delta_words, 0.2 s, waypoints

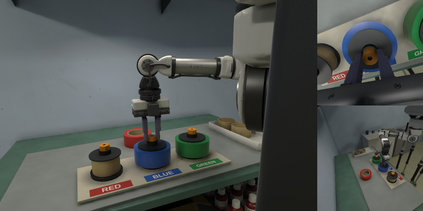R -30 227 609, 0 100 1, 97 0 26, 27. Base. Camera 1140, -1 21 98, 100 4 0

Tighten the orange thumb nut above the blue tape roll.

R up 1 cw 28 tipleft 1 close 27 B500500500
